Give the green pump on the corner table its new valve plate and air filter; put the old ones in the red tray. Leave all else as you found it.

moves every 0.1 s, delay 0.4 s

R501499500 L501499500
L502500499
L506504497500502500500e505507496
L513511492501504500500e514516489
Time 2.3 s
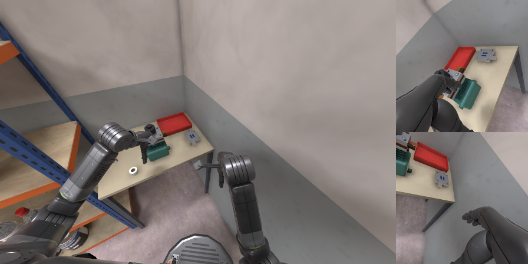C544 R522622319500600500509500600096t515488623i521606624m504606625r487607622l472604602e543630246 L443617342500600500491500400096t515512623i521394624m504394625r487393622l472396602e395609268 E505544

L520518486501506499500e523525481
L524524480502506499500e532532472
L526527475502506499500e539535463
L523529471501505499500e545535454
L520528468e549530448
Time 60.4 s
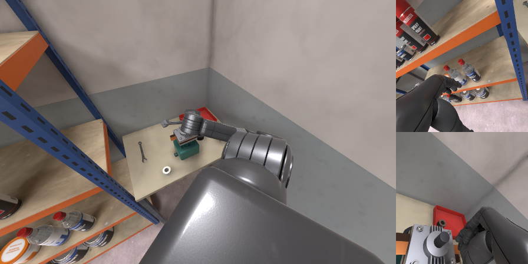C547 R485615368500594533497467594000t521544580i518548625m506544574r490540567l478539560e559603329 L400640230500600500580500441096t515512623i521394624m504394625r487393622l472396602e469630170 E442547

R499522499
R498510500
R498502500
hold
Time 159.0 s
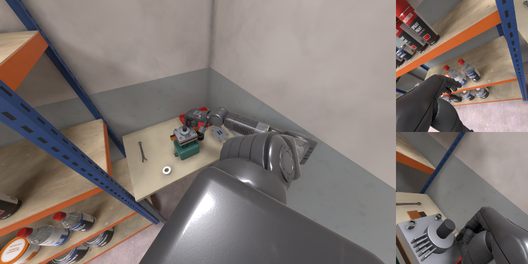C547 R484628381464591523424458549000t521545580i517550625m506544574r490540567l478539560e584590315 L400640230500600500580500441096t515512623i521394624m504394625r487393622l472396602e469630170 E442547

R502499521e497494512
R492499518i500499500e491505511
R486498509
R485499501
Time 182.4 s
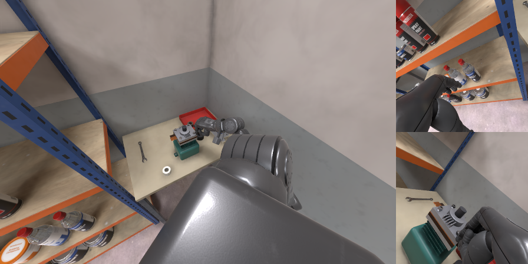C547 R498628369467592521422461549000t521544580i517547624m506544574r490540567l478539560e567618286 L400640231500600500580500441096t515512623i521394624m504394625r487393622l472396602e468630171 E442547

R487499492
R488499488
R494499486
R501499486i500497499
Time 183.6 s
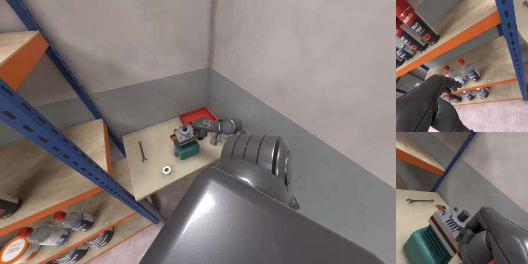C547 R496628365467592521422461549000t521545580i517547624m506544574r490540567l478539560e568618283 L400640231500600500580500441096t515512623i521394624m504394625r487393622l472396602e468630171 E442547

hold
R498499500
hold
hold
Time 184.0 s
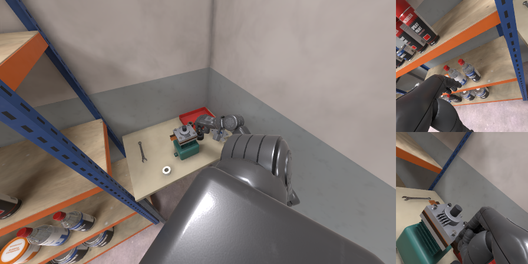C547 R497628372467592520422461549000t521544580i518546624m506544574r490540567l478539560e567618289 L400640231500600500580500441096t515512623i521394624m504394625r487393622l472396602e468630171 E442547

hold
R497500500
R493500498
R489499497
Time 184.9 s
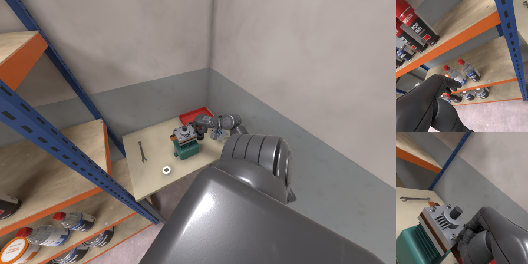C547 R494628372467592521422461549000t521544580i518545624m506544574r490540567l478539560e566619289 L400640230500600500580500441096t515512623i521394624m504394625r487393622l472396602e468630171 E442547

R507500488i500498499
R512500492
R514500495i500499500
R513499505
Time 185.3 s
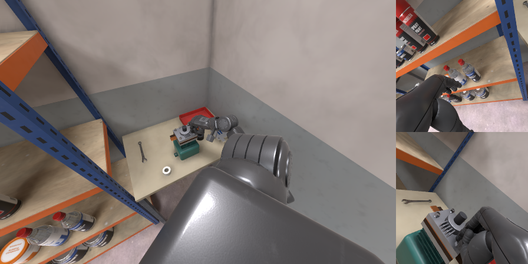C547 R492628367467592521422461549000t521545580i517548625m506544574r490540567l478539560e565620286 L400640230500600500580500441096t515512623i521394624m504394625r487393622l472396602e469630170 E442547

R511499515
R502499520
R493499518
R486500509
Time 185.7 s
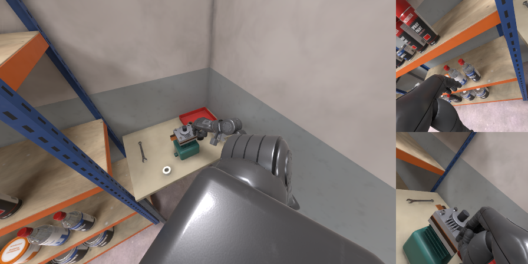C547 R496628365467592521422461549000t521545580i517548625m506544574r490540567l478539560e568618282 L400640231500600500580500441096t515512623i521394624m504394625r487393622l472396602e468630171 E442547

R486499501
R485499495
R487499492
R490499489
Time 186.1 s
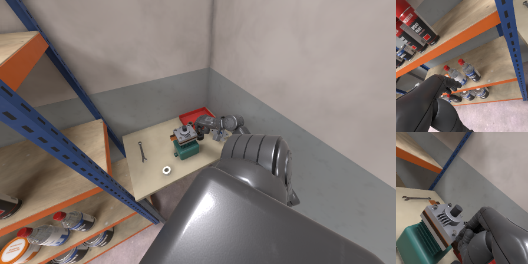C547 R496628372467592520422461549000t521545580i517548625m506544574r490540567l478539560e567618289 L400640231500600500580500441096t515512623i521394624m504394625r487393622l472396602e468630171 E442547

R495499486
R502499487
R507500489
R511500491i500496499
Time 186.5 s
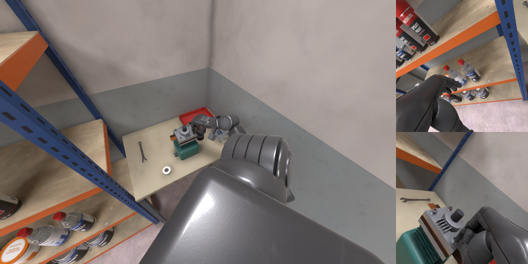C547 R491628370467592521422461549000t521545580i517551625m506544574r490540567l478539560e565619288 L400640230500600500580500441096t515512623i521394624m504394625r487393622l472396602e469630170 E442547

R514500494
R514499505i501496499
R511499516i500501500
R502499521
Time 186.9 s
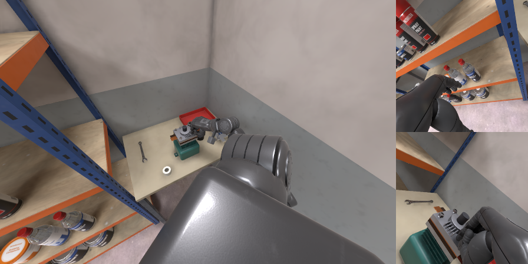C547 R494628366467592521422461549000t521545580i517549625m506544574r490540567l478539560e567619284 L400640231500600500580500441096t515512623i521394624m504394625r487393622l472396602e469630171 E442547

R493499518e493503517
R486499509i500500501
R485499500i500498500
R486499495i500499500
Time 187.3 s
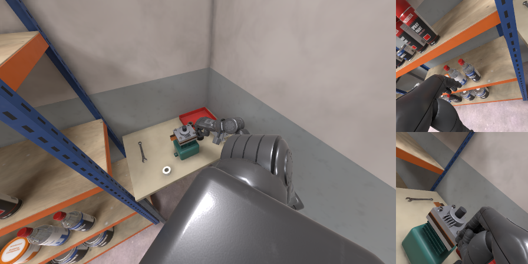C547 R498628369467592521422461549000t521545580i518546624m506544574r490540567l478539560e569617286 L400640231500600500580500441096t515512623i521394624m504394625r487393622l472396602e468630171 E442547

R487499492i500501500
R489499488
R494499485
R502500486i500499500
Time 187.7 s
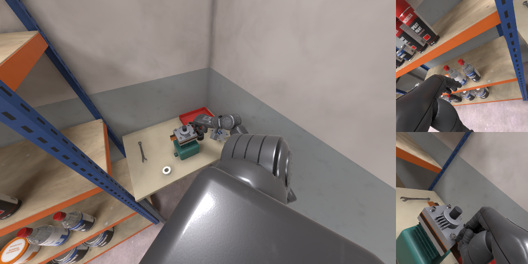C547 R494628372467592521422461549000t521545580i517547624m506544574r490540567l478539560e566618289 L400640230500600500580500441096t515512623i521394624m504394625r487393622l472396602e469630170 E442547

R508500488
R512500491i500499500
R514500493i500497499
R515500504
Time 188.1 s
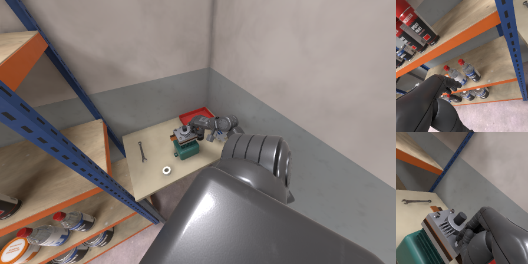C547 R491628368467592521422461549000t521545580i517549625m506544574r490540567l478539560e566619286 L400640230500600500580500441096t515512623i521394624m504394625r487393622l472396602e469630170 E442547

R511499516i500499500
R502499521
R492499518
R487499509i500501500
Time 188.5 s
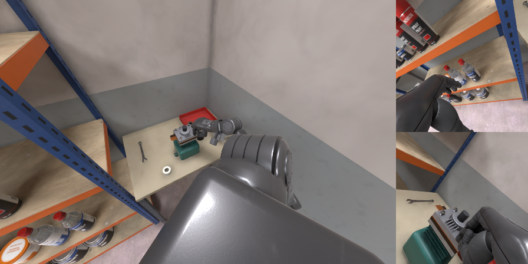C547 R497628365467592521422461549000t521545580i517547624m506544574r490540567l478539560e569617283 L400640231500600500580500441096t515512623i521394624m504394625r487393622l472396602e468630171 E442547

R486499501
R486499495
R486498492
R488499488
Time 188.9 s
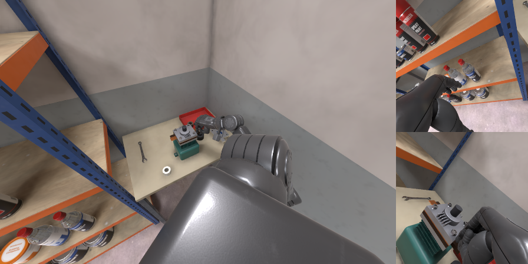C547 R496628372467592520422461549000t521544580i517546624m506544574r490540567l478539560e568617289 L400640231500600500580500441096t515512623i521394624m504394625r487393622l472396602e468630170 E442547

R493500484i500502501
R501500485
R508500487i499500500
R512499491i500498499
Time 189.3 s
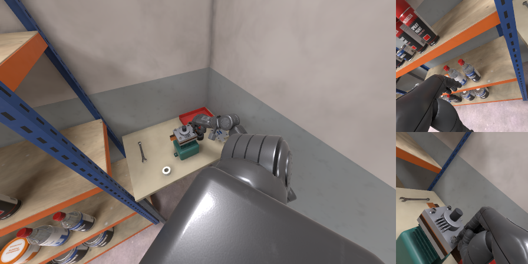C547 R492628371467592521422461549000t521544580i517549625m506544574r490540567l478539560e566618289 L400640230500600500580500441096t515512623i521394624m504394625r487393622l472396602e468630170 E442547

R514500494i500497499
R513500505e505497497
R511500516e502498508
R502499521e498500517
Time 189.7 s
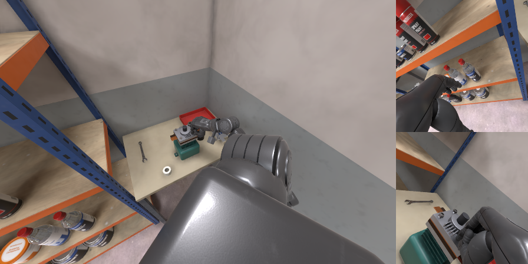C547 R494628366467592521422461549000t521545580i517549625m506544574r490540567l478539560e568618284 L400640231500600500580500441096t515512623i521394624m504394625r487393622l472396602e469630171 E442547

R493499517
R486499509
R485499501i500501500
R486499495
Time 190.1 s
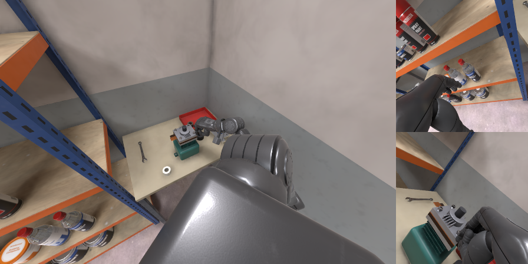C547 R498628370467592521422461549000t521545580i517547624m506544574r490540567l478539560e569617286 L400640231500600500580500441096t515512623i521394624m504394625r487393622l472396602e468630171 E442547

R487498492i500501500
R489499488i500502501
R494499486i500502501
R501499487
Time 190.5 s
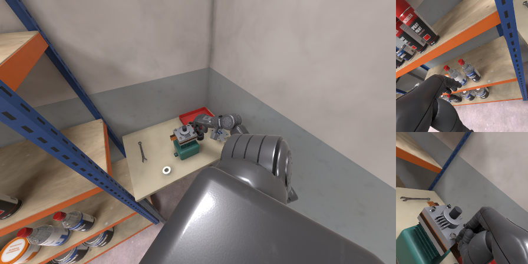C547 R494628372467592521422461549000t521545580i517547624m506544574r490540567l478539560e567618289 L400640230500600500580500441096t515512623i521394624m504394625r487393622l472396602e468630170 E442547

R507499489i500496499
R511499491i500496499
R514500494
R514500505i501495498
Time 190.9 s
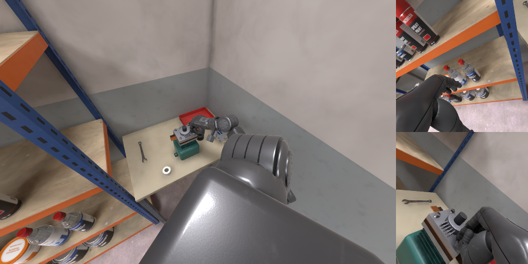C547 R492628367467592521422461549000t521545580i517552626m506544574r490540567l478539560e567619287 L400640230500600500580500441096t515512623i521394624m504394625r487393622l472396602e469630170 E442547

R511499516i500498499
R502499521
R493499518
R491500510
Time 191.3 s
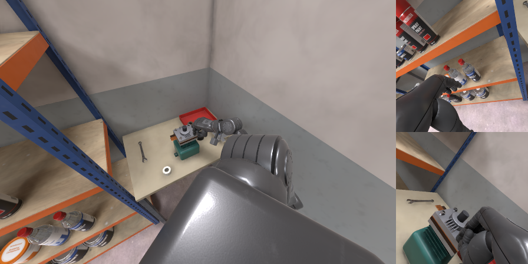C547 R496628365467592521422461549000t521545580i517549625m506544574r490540567l478539560e570617283 L400640231500600500580500441096t515512623i521394624m504394625r487393622l472396602e469630171 E442547

hold
R498499499
hold
hold
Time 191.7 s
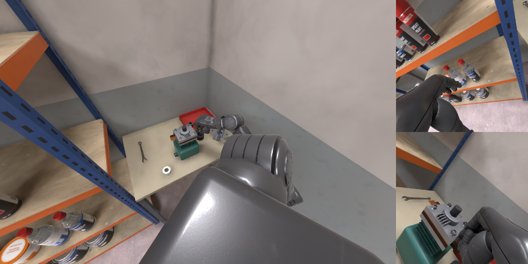C547 R497628372467592520422461549000t521544580i518545624m506544574r490540567l478539560e569616289 L400640231500600500580500441096t515512623i521394624m504394625r487393622l472396602e468630170 E442547

hold
hold
R494499499
R489499497
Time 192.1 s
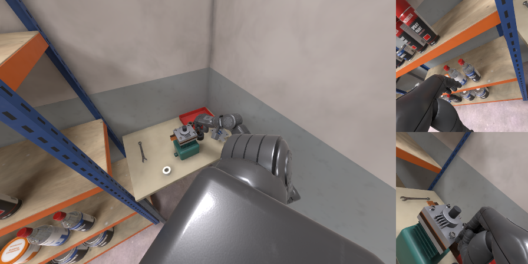C547 R496628372467592521422461549000t521544580i518545624m506544574r490540567l478539560e569617290 L400640231500600500580500441096t515512623i521394624m504394625r487393622l472396602e468630171 E442547

R486499495
R486499493500500500500
R488499488
R492500484i500501500
R501500484
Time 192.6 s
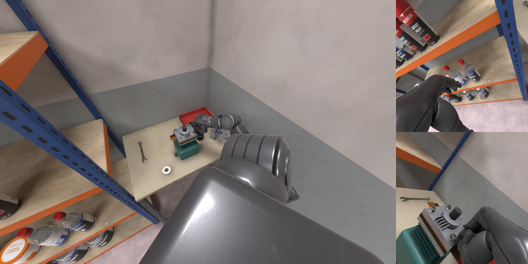C547 R494628372467592521422461549000t521544580i518546624m506544574r490540567l478539560e568617290 L400640230500600500580500441096t515512623i521394624m504394625r487393622l472396602e468630170 E442547

R508500487
R513500490
R514500494i500501500
R513500505i500501500e505497498
